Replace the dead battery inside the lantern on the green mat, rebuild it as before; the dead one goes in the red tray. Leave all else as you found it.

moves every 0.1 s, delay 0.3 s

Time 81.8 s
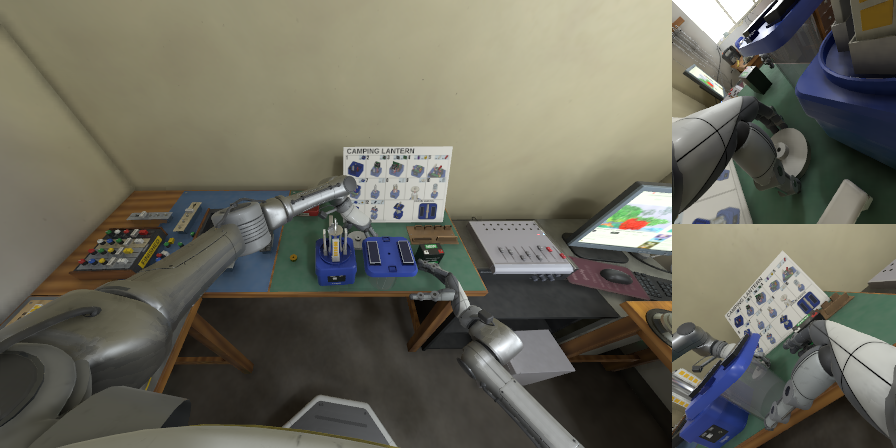C546 R561653340411519542542501591104t509489633i525611635m507613635r489613632e615631212 L519668390503600501408503539081t511499633i526403635m506401635r489454560e446592335 E508546

Lt499505500i500494500m500495500r500501501
Lt499508500i500491500m500493500r500502505
Lt499506500r500501506
Lt500501500r500501506
L499493498t500497500r500501506
L499484498t500499500i500501500m500501500r500501505
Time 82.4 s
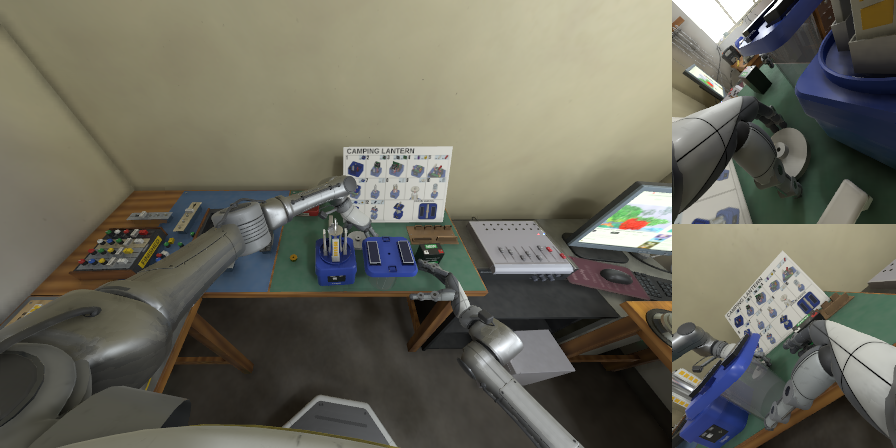C546 R561653340411519542542501591104t509489633i525611635m507613635r489613632e615631212 L519668389503600501408503539093t509505634i526396635m506396635r489455562e446592334 E508546

L499472499t500499500i500504500m500504500
L499460500500502500500t501496500i500508500m500508500
L499451499500507500500t501492500i500509500m500510500
L499447498500514500500t502490500i500510500m500511500
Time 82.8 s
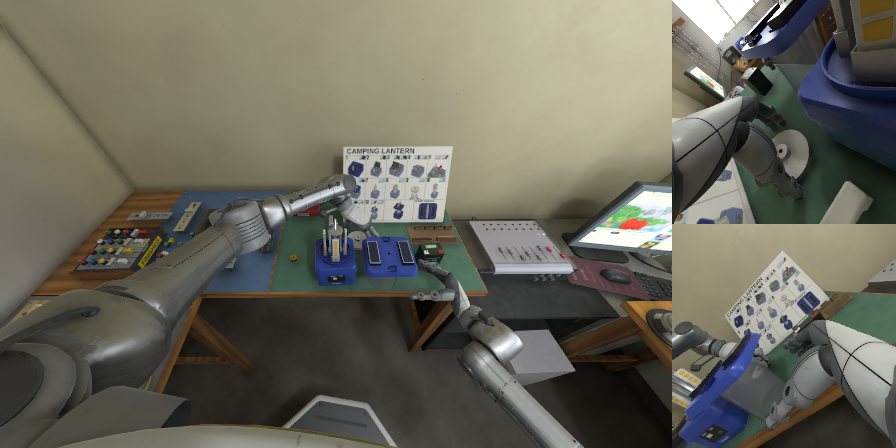C546 R561653340411519542542501591104t509489633i525611635m507613635r489613632e615631212 L519665389503600501408503539096t509505634i526393635m506393635r489456570e444592335 E508546

L497445493500519501500t502490500i500510500m500510500e507467511
L492445486500522501500t502490500i500511500m500510500e502467511
L486447478499523501500t502490500i500511500m500511500
L483451473499522501500t502490500i500511500m500511500
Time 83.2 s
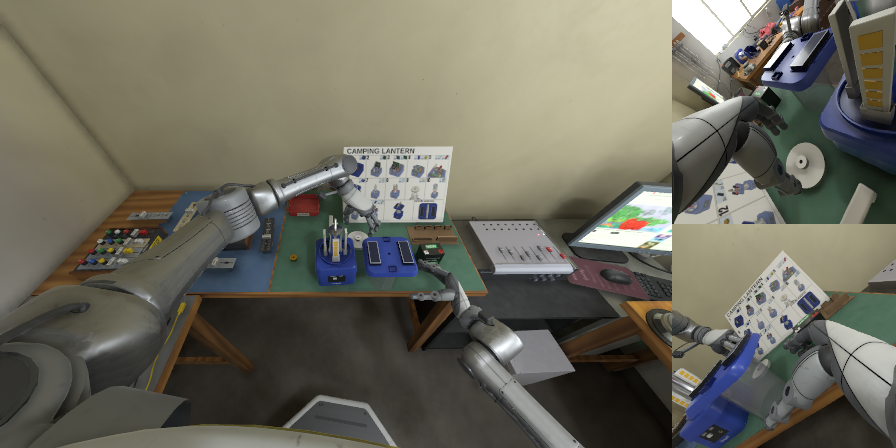C546 R561653340411519542542501591104t509489633i525611635m507613635r489613632e615631212 L519646389503600502412502548077t511498634i526404635m506404635r489456571e441583338 E508546

L480454469499522501500t502490500i500511500m500511500
L479456466499522501500t502490500i500511500m500511500
L478459465499522501500t502490500i500505500m500507500e485481503
L478463465499522502500t502490500i500505500m500505500e485481501
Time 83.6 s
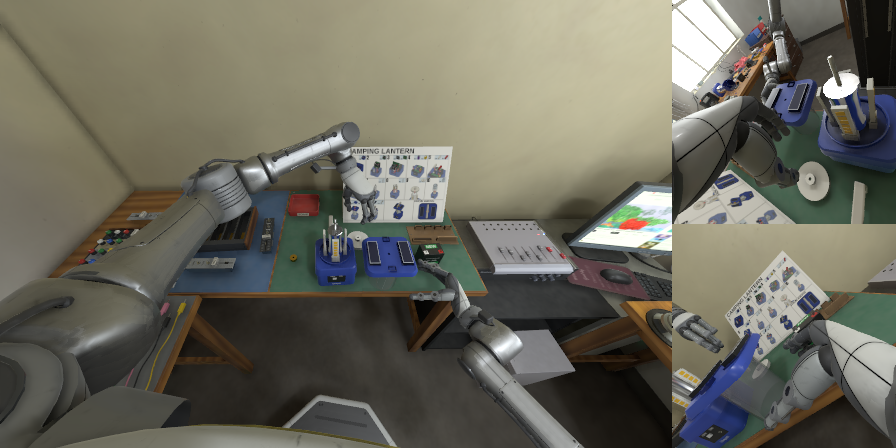C546 R561654340411519542542501591104t509489633i525611635m507613635r489613632e615631212 L514625382502600501431501573051t513485634i526418635m506418635r489456571e436572341 E508546

L478470468499521502500t500500499i500502500m500501500e489485501
L480480474498518501500t500496499i499506499m500504499r500500499e490487500
L483492482498515501500t500499500i500502500m500502500r501500500e493488500
L487502489499511501500e496493500
